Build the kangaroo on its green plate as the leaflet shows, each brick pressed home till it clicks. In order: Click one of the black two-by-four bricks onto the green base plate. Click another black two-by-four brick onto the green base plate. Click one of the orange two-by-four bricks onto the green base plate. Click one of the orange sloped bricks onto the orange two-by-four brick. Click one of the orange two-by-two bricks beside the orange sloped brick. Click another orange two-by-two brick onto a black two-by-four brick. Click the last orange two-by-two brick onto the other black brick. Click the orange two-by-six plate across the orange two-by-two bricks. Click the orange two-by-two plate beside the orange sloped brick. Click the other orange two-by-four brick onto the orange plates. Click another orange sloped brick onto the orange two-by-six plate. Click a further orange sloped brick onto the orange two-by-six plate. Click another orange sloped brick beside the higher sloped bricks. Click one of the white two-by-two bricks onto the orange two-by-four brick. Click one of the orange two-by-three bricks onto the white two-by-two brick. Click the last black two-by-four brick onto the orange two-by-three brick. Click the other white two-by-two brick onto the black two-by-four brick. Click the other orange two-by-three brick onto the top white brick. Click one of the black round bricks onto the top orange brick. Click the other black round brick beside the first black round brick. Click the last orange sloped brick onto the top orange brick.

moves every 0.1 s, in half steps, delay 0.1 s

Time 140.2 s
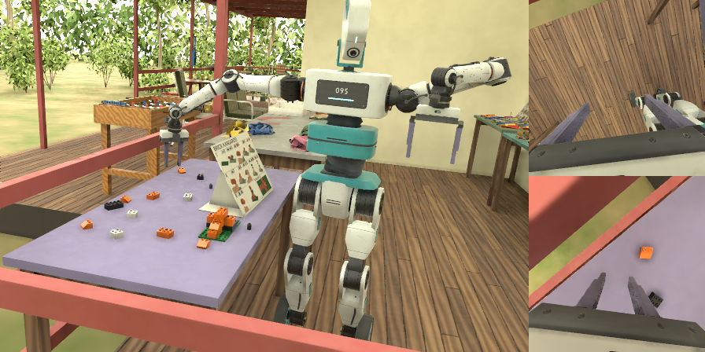C515 R398641774494599510586500550053e465535771 L646578613500600500407500537128e708504659

R501500496 L502500500 B500500554
B500500545
R500500502 B500500528
R499500504 L498500500 B501500510
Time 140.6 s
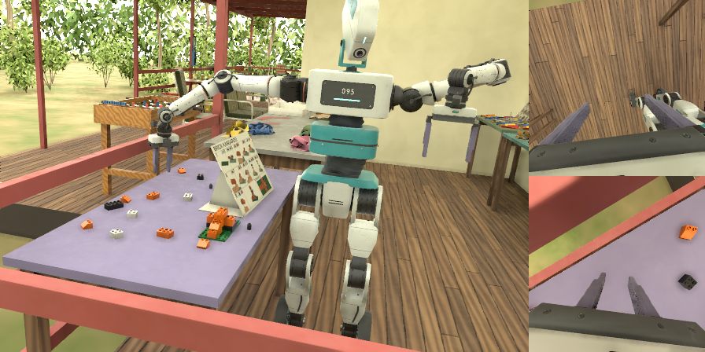C515 R392641743493599509578500563053e459535753 L662578622500600500403500523128e716504675

R500500506 B506500499
B513500497
R499500498 B521500499
B528500499
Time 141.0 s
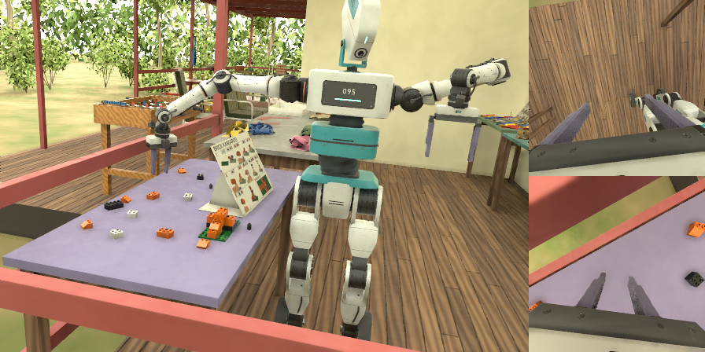C515 R392641740493599509578500563053e458535749 L662578619500600500403500522128e715504670

B535500499
B542500498
B548500498
B553500498
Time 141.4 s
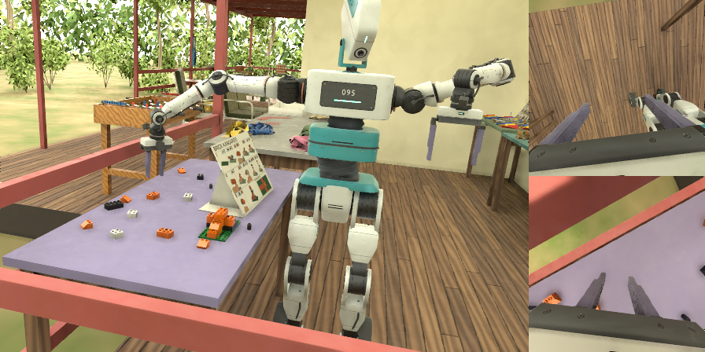C515 R388641727493599509578500563053e456535737 L658578605500600500403500523128e712504657

B558500498
B562500497
B566500497
B568500497
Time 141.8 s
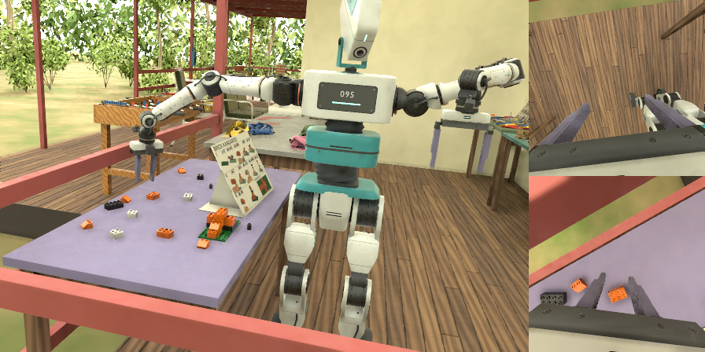C515 R382641701493599509579500562053e449535707 L651578576500600500403500523128e704504624

B570499497
B571499497
B571500497
B570500497
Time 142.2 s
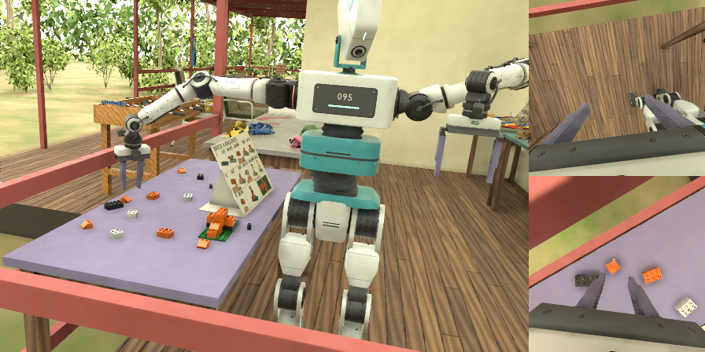C515 R376641676493599509579500561053e443535685 L644578550500600500403500524128e698504601

B568500497
B566500497
B563500497
L500500500 B559500497
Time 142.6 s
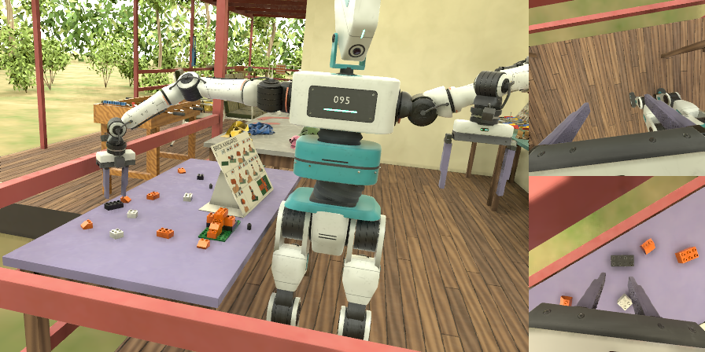C515 R368641646493599510580500560053e435535651 L634578516500600500403500525128e688504564

B554500498
B549500498
B543500498
B537500498
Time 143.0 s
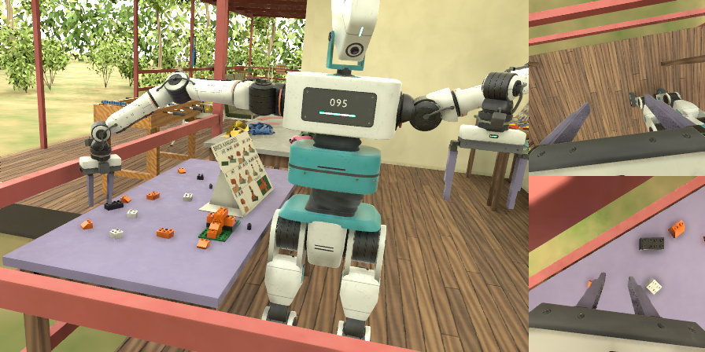C515 R363641627493599510580500560053e430535635 L628578496500600500403500526128e684503546

B530500499
B523500499
B515500499
B508500500
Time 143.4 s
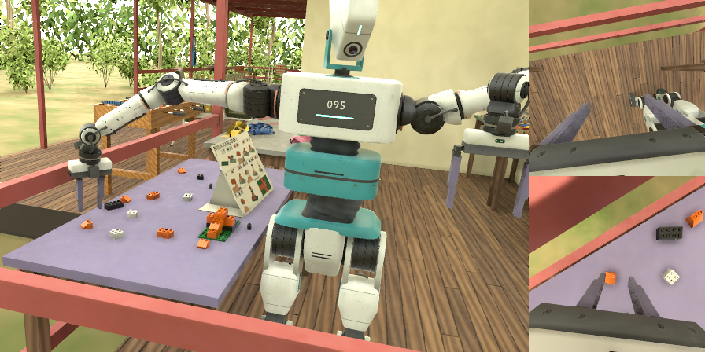C515 R359641615493599510580500560053e427535622 L624578482500600500404500526128e680503533

hold
hold
hold
hold
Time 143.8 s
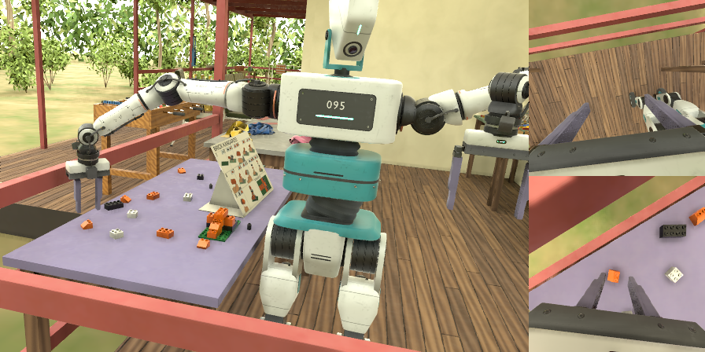C515 R359641613493599510580500560053e426535620 L624578480500600500404500526128e679503531

hold
R496506491
R494512482
R496518484
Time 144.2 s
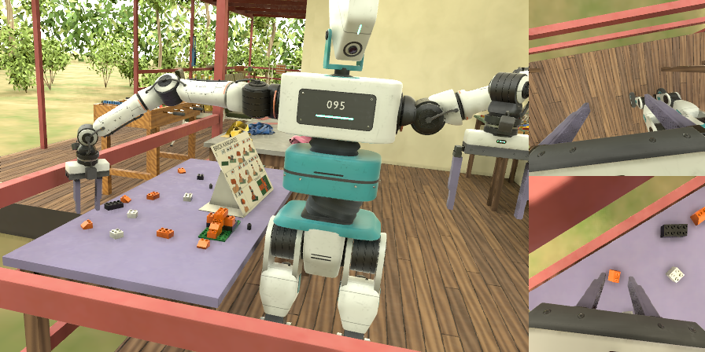C515 R358642611493599509580500560053e425536618 L624578480500600500404500526128e679504531

R497520495
R499514498
hold
hold
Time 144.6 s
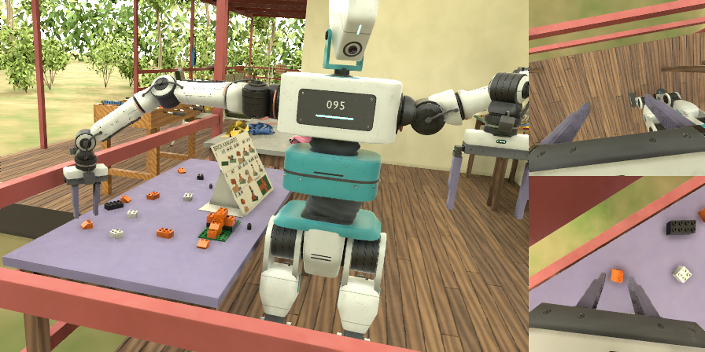C515 R358645610493599510580500560053e424537615 L624578480500600500404500526128e679504531

hold
R502520500500502500500
R502540500
R498542500
R498534501
